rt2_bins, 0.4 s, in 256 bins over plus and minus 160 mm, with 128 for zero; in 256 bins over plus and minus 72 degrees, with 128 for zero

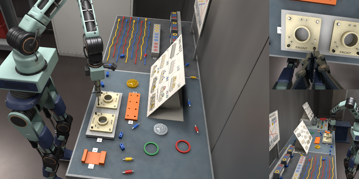R 364 -48 132, 0 0 -100, 37 -93 0, 4. Base. Camera 589 -889 1001, -4 71 -70, 99 9 4

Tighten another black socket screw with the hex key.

0 128 128 133 128 128 137 255 128 128 128
